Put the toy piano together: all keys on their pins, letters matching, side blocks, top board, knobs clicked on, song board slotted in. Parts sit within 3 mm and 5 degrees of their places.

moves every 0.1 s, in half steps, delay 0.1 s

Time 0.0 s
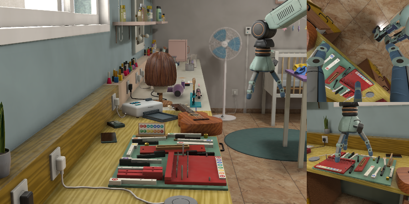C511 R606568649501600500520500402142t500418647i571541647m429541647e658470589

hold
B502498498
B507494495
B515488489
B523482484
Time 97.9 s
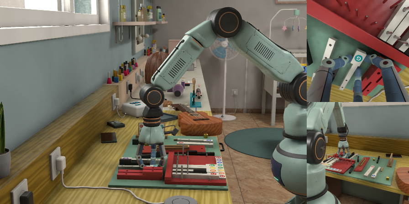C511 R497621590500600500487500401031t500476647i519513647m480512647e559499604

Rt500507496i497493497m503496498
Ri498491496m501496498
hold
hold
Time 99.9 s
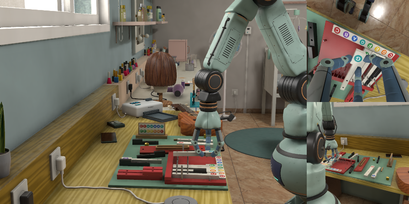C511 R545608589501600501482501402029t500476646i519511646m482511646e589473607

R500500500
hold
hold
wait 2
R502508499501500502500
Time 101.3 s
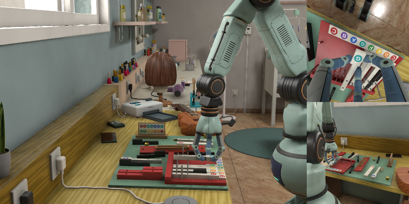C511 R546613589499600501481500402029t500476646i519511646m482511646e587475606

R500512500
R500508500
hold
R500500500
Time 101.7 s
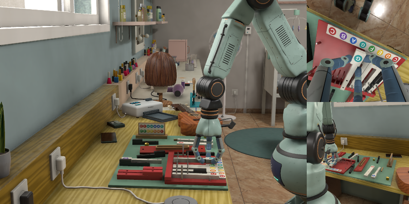C511 R546615589499600501481500402029t500476646i519511646m482511646e585476606

hold
Rt500501501i500500501m499500501
Rt500501500
Rt500499500i501500500m499500500
Rt500497499i503501499m498501499
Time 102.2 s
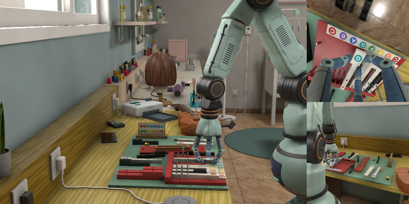C511 R546615589499600501481500402031t500475647i520512647m481512647e585476606

Rt500496499i504501499m496502499
hold
Rt500499500i503501500m496502500
Ri502502501m497501501
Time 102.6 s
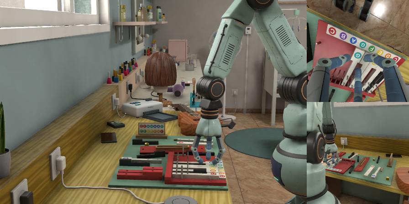C511 R546615589499600501481500402038t500471646i523513646m478514646e585476606

Rt500500501
Ri501501501m498500501
Rt500499500
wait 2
R494486501t500505500i495497500m505498500
R484470504t500505500
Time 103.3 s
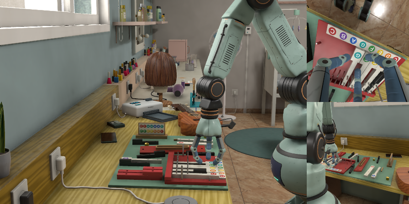C511 R546615589499600501481500402043t500470646i525515647m475514647e585476606

R455466510500498500500t500505500i495497500m505497500
R426472514499496498500t500503499i496498498m504497498
R404486518t500510496i487493494m513492494
R393496520500496500500t500503499i495497498m505497498
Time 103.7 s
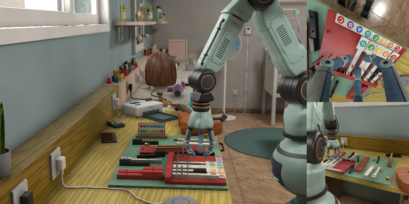C511 R536608590499600500482500402030t500476646i520511646m480511646e585475607

R387500521t500507497i491495496m509495496
R387500521501496502500t500496502i507504503m493504503
R388500522501496502500
R388500522501496502500t500495503
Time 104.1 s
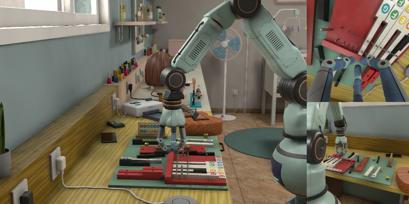C511 R512608594500600500485500401014t500482644i512507643m488507643e573484608

R389500521501496502500
R388500520500496500500m499501501
R397506518498496501500
R410512518499496503500
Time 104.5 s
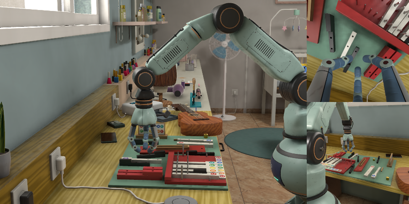C511 R488608599501600500488500401029t500477647i519511646m481511646e559497609

R438518512
R469520505
R488512502
hold
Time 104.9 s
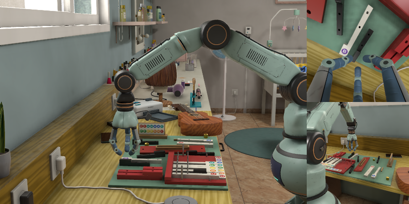C511 R474611601501600500490500401029t500477647i519511646m480511647e551509609

hold
hold
hold
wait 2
R500508500
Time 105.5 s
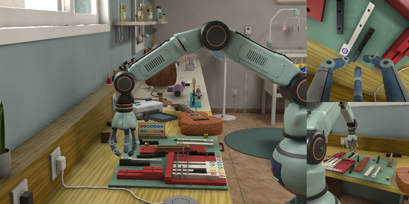C511 R473612602500600500490500401029t500477647i519511646m480511647e551509609

R499516498
R499522498
R500522500
R501522502
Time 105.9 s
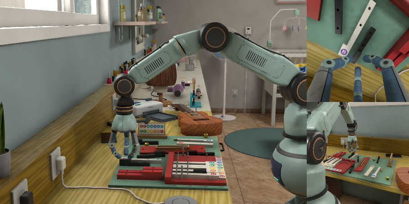C511 R473615601500600500490500401029t500477647i519511646m480511647e550511609

R500518500
R500512500
R500506500
R500504500
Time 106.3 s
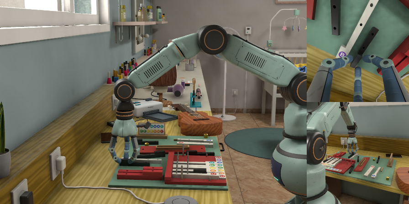C511 R473618601500600500490500401029t500477647i519511646m480511647e549513609

hold
hold
hold
Rt500505500i495497501m505497500
hold
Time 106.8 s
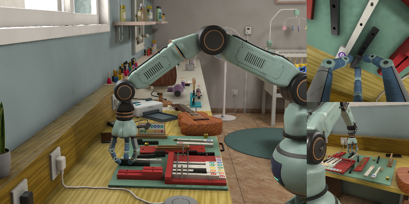C511 R473619601500600500490500401029t500478647i519511646m481511647e549513609

Rt500504500
hold
Rt500503499i499499499m502499499
Rt500504498m502498499
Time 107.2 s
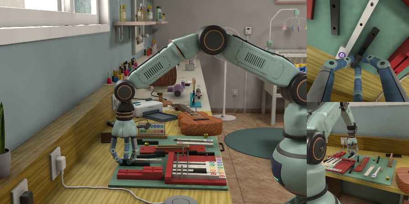C511 R473619601500600500490500401020t500481647i515509647m485509647e549513609

Rt500505498i499498498
Rt500506498m502497499
Ri498497498
Rm501496499
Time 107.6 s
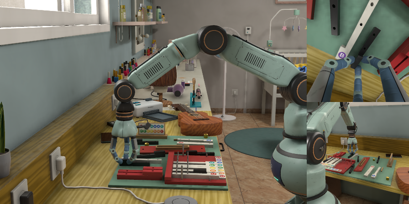C511 R473619601500600500490500401019t500483647i515509646m485509647e549513609

Ri498496499
Rt500504498i498496500m501495499
R502496499
R506484499500506500500
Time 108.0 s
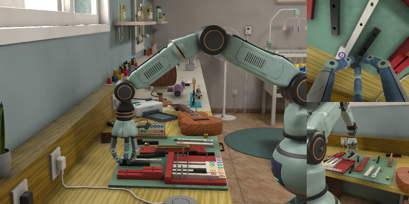C511 R473619601500600500490500401019t500483647i515509647m485508647e549513609

R512468498500516500500
R526442493500536500500
R540426490499556498500
R549444490499566498500
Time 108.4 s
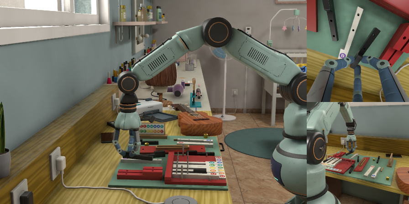C511 R477609600499600500470500405018t500482647i514509647m485508647e552506609

R551472489501572497500
R553490488501574497500
R553498488499574498500
R553500488500574500500
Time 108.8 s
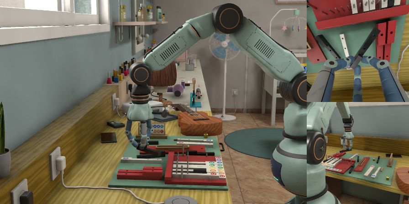C511 R489604598500600500425500434018t500482647i514509647m485508647e561495609

R553500488500574500500
R553500488499574498500
R551500489499574498500
R553500488499574498500
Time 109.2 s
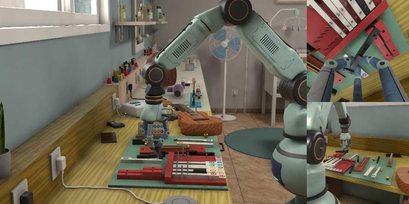C511 R500604596500600500401500484018t500482647i514509647m485508647e568488608

R554500488499574498500
R553500488499574498500
R551500489499574498500
R553500488501574497500
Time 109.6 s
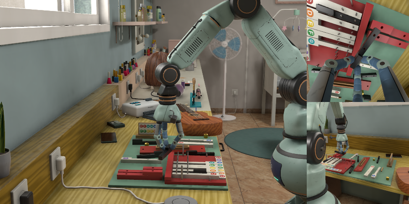C511 R512604593501600500408501540018t500482647i514509647m485508647e574483608

R553500488502572499500
R553500488500574500500
R554500490499576498500
R553500488499574498500
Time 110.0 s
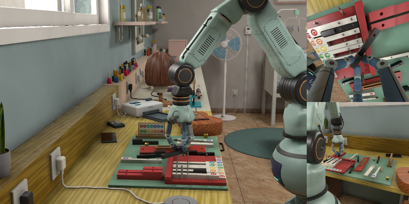C511 R524604591501600500443500582018t500482647i514509647m485508647e580478608

R551500489501572497500
R548500489502570499500
R545502490500564500500
R530510493499542498500
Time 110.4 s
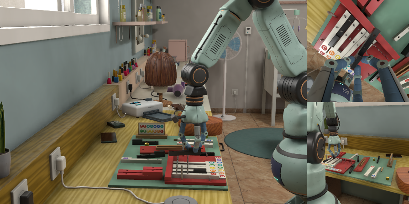C511 R535604589501600500493500600018t500482647i514509647m485508647e586475608

R516516496499522498500
hold
R502504499500502500500
hold
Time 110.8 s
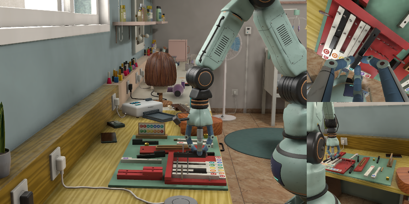C511 R538606588501600499509500600018t500482647i514509647m485508647e587474607

hold
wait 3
R498504501500498500500
R498510501503496501500
R498510501
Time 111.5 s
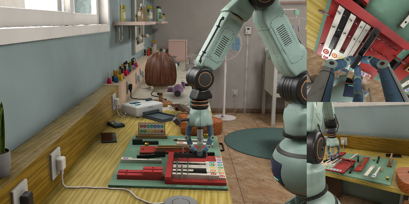C511 R538607588501600500508500600018t500482647i514509647m485508647e587475607

R500510500500498500500
R498508501
R500508500
R500508500
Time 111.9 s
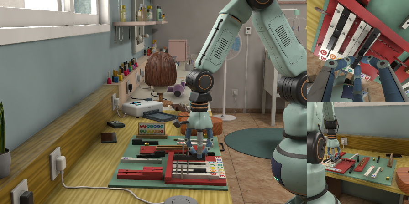C511 R538609588501600500507500600018t500482647i514509647m485508647e585476607

R500508500
R500510500
R500512500
R500512500
